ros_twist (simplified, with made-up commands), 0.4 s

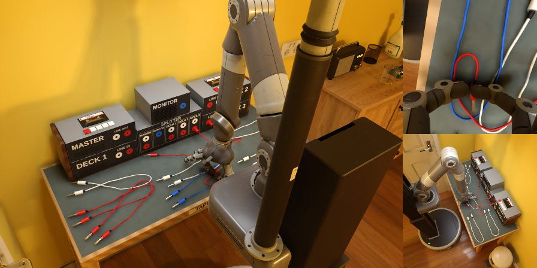R 388 -44 11, 8 2 -100, 96 26 8, 2, tips 0 -14 158, 30 124 157, 0 11 155, -30 125 157. Camera -363 570 996, 63 -45 -63, -55 -83 4

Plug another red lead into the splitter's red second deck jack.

twist: {linear: {x: 0.000, y: 0.000, z: 0.000}, angular: {x: 0.00, y: 0.00, z: 0.00}}
gripper: {position: 0.000}
thumb: {thumb_x: 0.000, thumb_y: 0.008, thumb_z: 0.000}
index: {index_x: 0.000, index_y: 0.000, index_z: 0.000}
middle: {middle_x: 0.000, middle_y: -0.006, middle_z: -0.001}
ring: {ring_x: 0.000, ring_y: 0.000, ring_z: 0.000}
